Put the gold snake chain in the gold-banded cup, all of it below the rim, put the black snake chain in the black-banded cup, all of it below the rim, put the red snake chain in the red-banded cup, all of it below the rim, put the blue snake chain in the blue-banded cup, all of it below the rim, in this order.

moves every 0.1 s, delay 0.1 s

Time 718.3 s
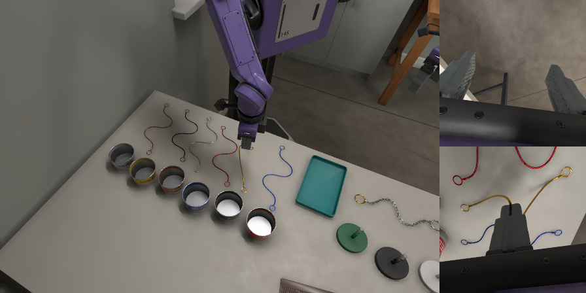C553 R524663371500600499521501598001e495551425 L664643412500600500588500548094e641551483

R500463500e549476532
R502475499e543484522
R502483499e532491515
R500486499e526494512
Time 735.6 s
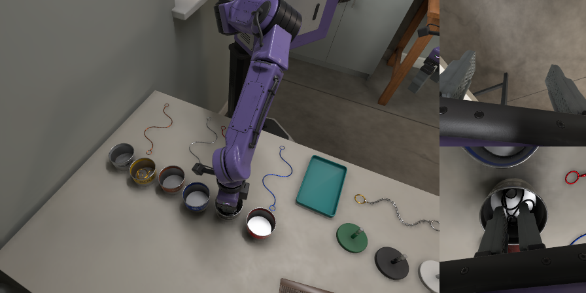C553 R511679328500600500523500597018e536582396 L664643412500600500588500548094e641551483

R499462524500499500500
R499471536500498500514
R498483550
R498492560501498500500e517468534
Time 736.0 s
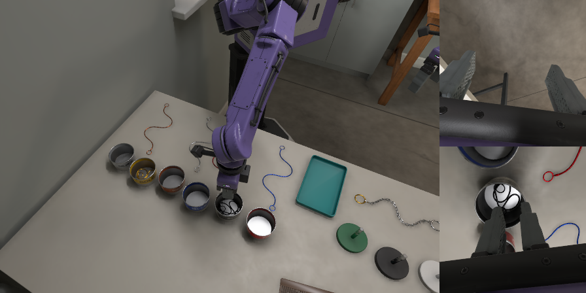C553 R510669337500600499522501598032e540572404 L665643412500600500588500548094e641551483

R497498567501498500500e517471536
R497503570e516474535
R497511570501498500500e512478532
R497521569501498500500e508483525
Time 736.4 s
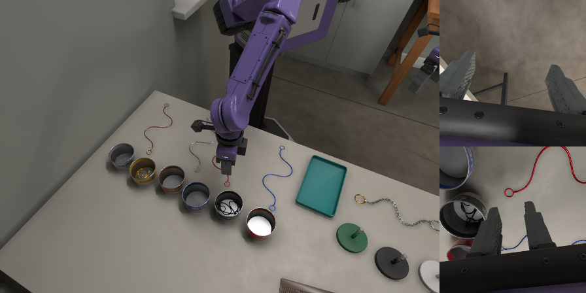C553 R510669357500600499520501598032e545563415 L665643412500600500588500548094e641551483

R497531563501498500500e503490514
R498537555501498500500
R498534542
R499526529
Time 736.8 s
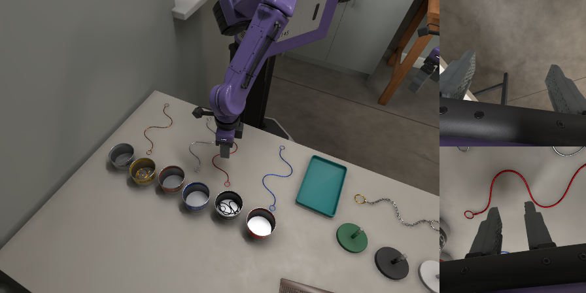C553 R509679375500600500518500598032e545561418 L665643412500600500588500548094e641551483

R499515517500499501500
hold
hold
R500501501500500500500
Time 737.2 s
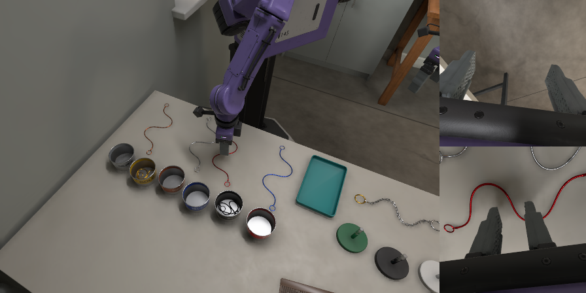C553 R509683379500600500517500599032e544561417 L665643412500600500588500548094e641551483

hold
hold
R500506499
R500511499
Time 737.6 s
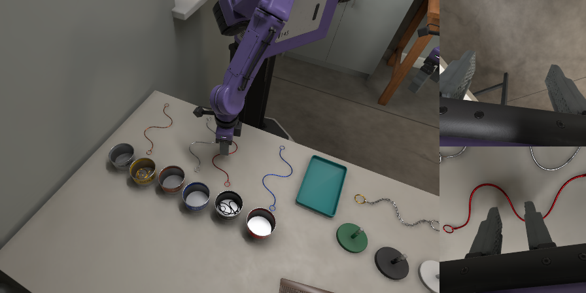C553 R509683379500600500517500599032e543561416 L664643412500600500588500548094e641551483

R500516498500499500500
R500517498
R500514498
R500510500e499507492
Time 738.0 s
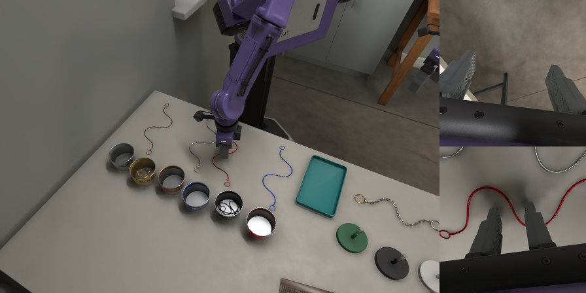C553 R509688379500600500516500599032e541563413 L664643412500600500588500548094e641551483

R500506500
R500504500
hold
hold
